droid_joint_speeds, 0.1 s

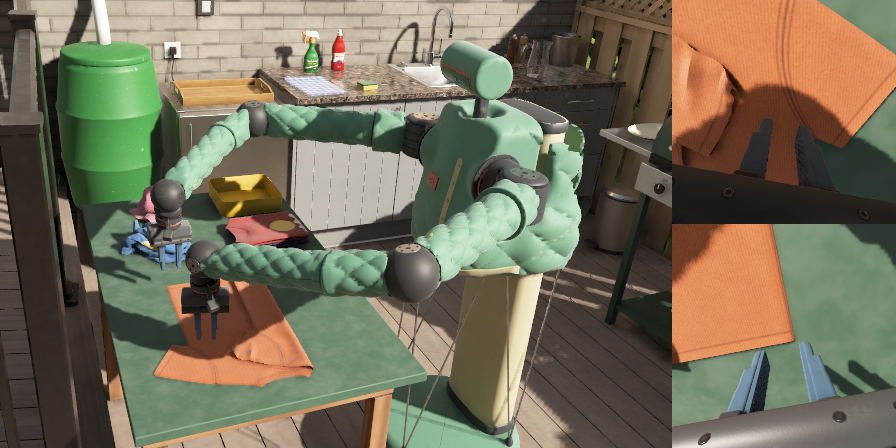R joints 91 35 -99 85 -89 81 -41, 897 -176 884, 0 0 -100, 100 0 0, 32. L joints 92 33 -103 86 -88 78 -53, 879 135 855, 0 0 -100, 96 -28 0, 24. Torso joints 621. Base. Camera 1232 1521 1856, -40 -81 -44, -91 41 7

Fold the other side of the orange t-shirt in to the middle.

[0.00, 0.00, 0.00, 0.00, 0.00, 0.00, 0.00, 0.71, -0.02, -0.14, 0.05, -0.48, 0.05, 0.04, 0.09, 0.78, 0.000, 0.000, 0.000, 0.00]
